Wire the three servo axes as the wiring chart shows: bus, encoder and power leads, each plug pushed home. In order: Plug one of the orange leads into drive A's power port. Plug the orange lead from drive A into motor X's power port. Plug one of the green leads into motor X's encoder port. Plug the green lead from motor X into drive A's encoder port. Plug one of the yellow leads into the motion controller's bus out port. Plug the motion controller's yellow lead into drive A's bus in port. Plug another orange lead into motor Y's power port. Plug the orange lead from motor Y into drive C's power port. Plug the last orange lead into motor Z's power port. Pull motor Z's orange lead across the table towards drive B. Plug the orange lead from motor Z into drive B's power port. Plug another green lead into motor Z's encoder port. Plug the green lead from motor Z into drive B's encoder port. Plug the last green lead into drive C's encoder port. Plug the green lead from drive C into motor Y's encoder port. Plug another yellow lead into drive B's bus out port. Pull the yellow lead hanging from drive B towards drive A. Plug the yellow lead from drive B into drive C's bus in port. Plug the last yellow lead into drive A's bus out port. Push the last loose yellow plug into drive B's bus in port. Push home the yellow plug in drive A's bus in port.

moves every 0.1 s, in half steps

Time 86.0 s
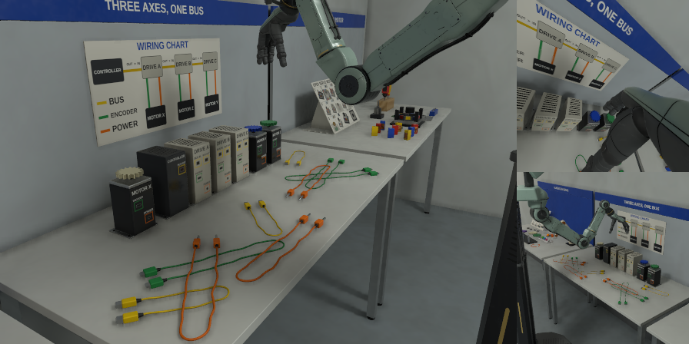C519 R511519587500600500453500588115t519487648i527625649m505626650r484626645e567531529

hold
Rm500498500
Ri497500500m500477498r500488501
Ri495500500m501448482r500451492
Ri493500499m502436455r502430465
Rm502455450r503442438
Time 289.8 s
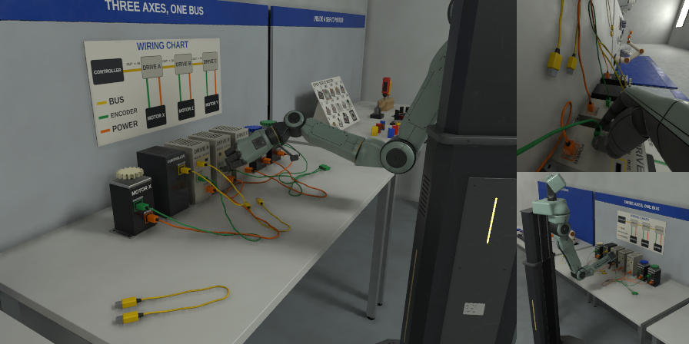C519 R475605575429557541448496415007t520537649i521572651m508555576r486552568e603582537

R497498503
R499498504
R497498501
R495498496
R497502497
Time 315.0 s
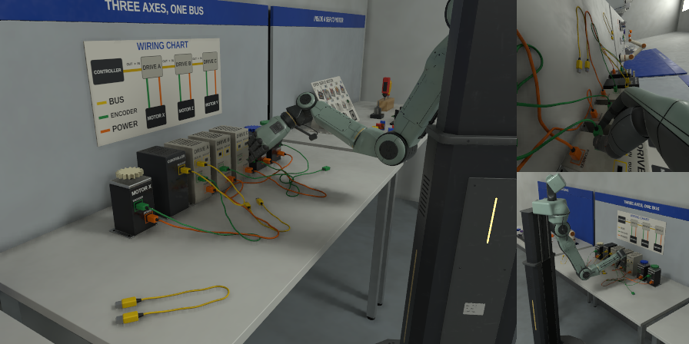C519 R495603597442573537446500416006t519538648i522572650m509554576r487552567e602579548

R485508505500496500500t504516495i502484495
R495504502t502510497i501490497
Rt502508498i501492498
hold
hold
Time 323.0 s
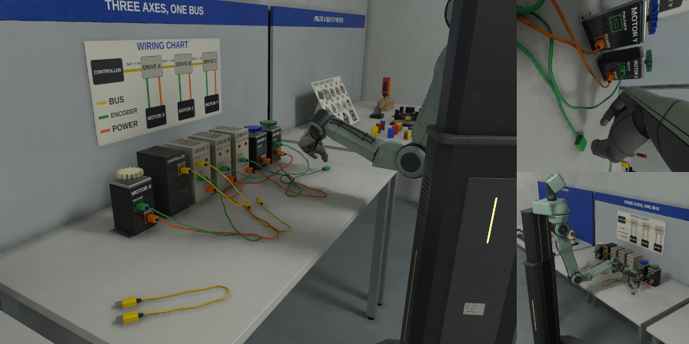C519 R561615639551573545434500575018t520530649i520582650m508552589r487548579e615585536

R528514489
R524526487500498500500
R516532491
R508532496
R503526499
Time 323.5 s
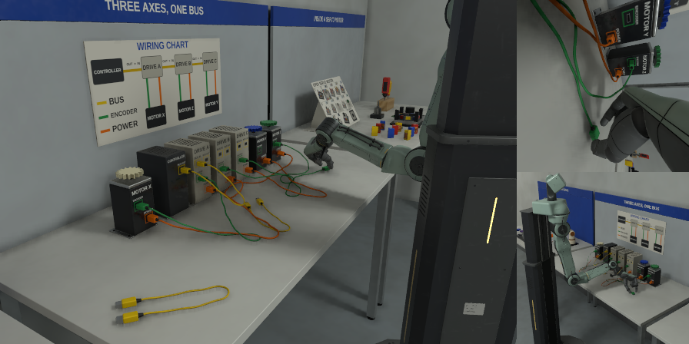C519 R565623637551573546433500574018t520530649i520582650m508552589r487548579e621587531

R500518500
R500508500
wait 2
Rt500502500i500499500
Rt500505500i500495500
hold
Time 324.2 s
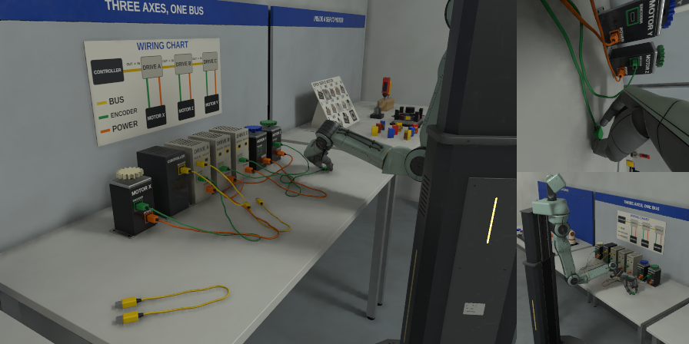C519 R565624637551573546433500574014t519533649i520581650m508552589r487548579e621587531

Rt501505500i501495500
Rt500504500i501494500
Rt500504500i501494500
Rt500504500i501494500
Rt500505500
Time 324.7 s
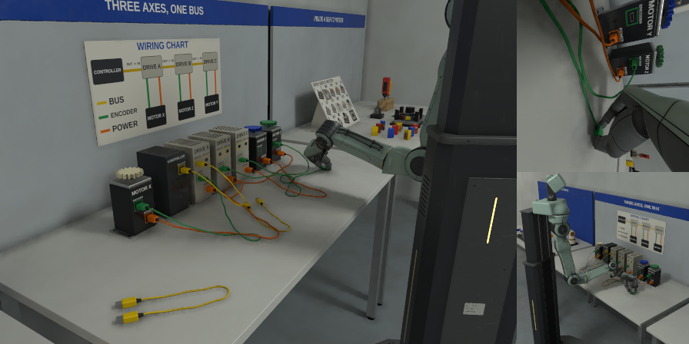C519 R565624637551573546433500574007t520538649i521576651m508552589r487548579e621587531

Rt500506498i501492497m500500499
Rt501512496i502486495m500500496r500500497
Rt502517494i503481493r500500496
Ri503482494m500500496
Rm500500496r500500497
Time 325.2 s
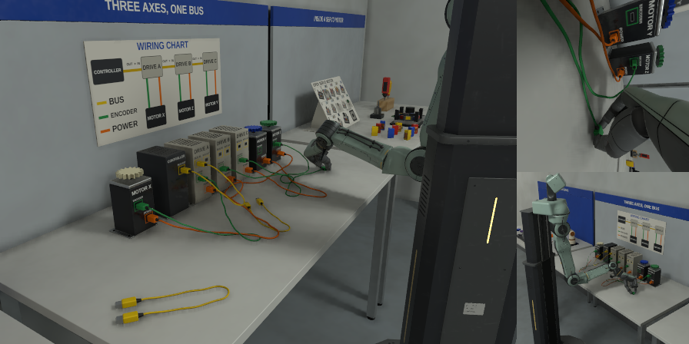C519 R565624637551573546433500574005t520540648i521574650m508553585r487548575e621587531

Rm500500496r500500497
Rm500500496r500500497
Rm500500496r500501497
Rm500500496r500501497
hold
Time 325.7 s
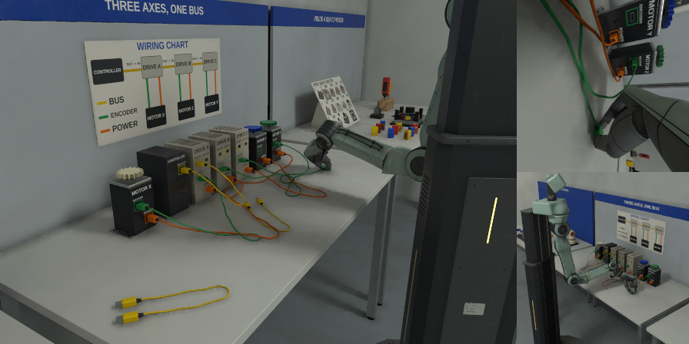C519 R565624637551573546433500574005t520540648i521574650m508553578r487549571e621587531

R500500500m500501497r500501497
R500488500498498499500
R496474499500494500500
R487456495500486500500t501511497i502487497r500502499
R480446491500474500500t501506498i501492498
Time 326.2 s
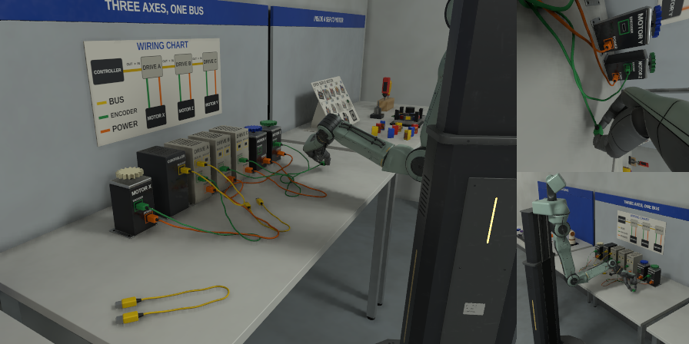C519 R563617636547573550427500568006t519539648i521574650m508554576r487551568e621587531

R469440485500460500500t501507498i501491498
R462442482500450500500t502510497i502489496
R457448482499444502500t501512497i502487496
R456458482499442502500t501514496i502486496
R453464483500440500500t502516495i503485495
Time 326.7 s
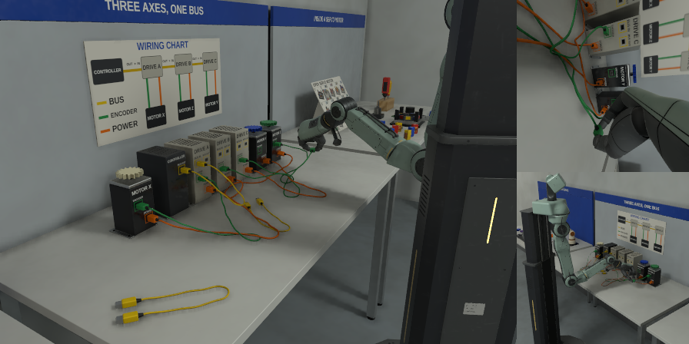C519 R550603631517573566403500524006t519539648i521574650m508554576r487552567e624587529

R452472485498440499500t502518494i503483494
R452478485497440501500t502517495i503482494
R452482487499436502500
R449488488497434501500
R446494491497436501500
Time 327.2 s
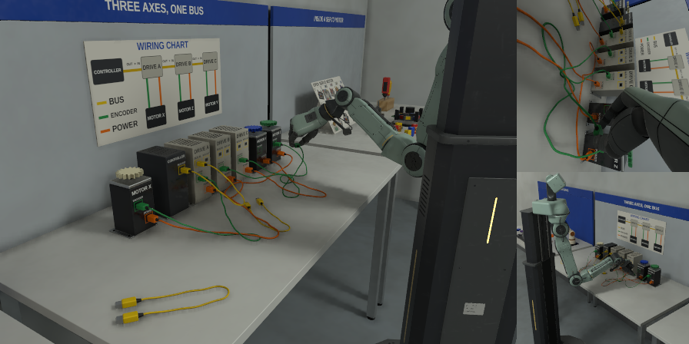C519 R535597627476573564406501465005t519539648i522573650m508554576r487552567e621586538

R443500492498436499500
R446506495498440499500
R450508497497446501500
R453512500497454501500
R456514503498462499500
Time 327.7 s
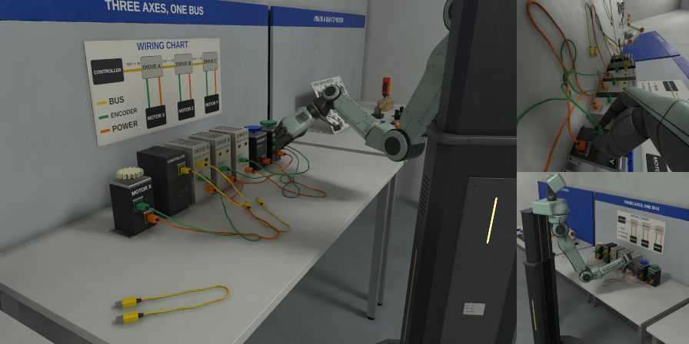C519 R519600625448573544436500423005t519539648i522573650m508554576r487552567e611579555

R460516505498470499500
R463516508498478499500
R469516510498486499500
R478514509500494500500
R490508505
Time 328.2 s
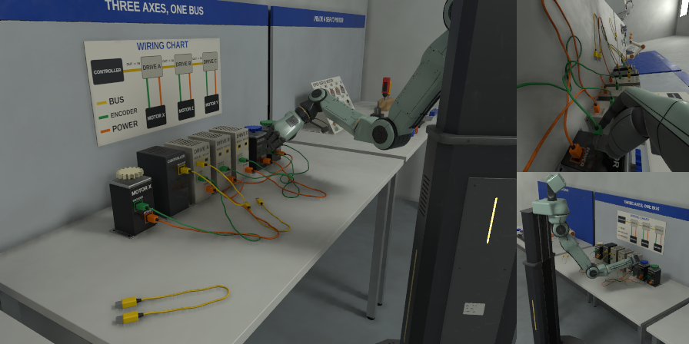C519 R511604627442573535448500415005t519539648i522573650m508554576r487552567e603573565

R497502501500500500500t501511497i501488496
Rt501507498i501492498
hold
Rt501508498
R497500503497502501500
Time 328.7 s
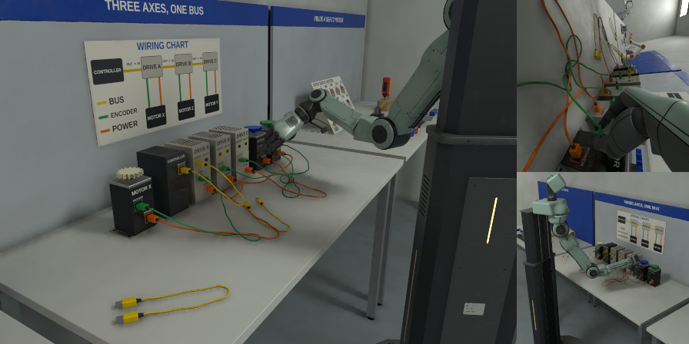C519 R510604627442574535448500415006t519538648i521574650m508554576r487552567e603573565

R493498508495504502500
R490498509493502502500
R490500509
R491500507497502501500
R492500505
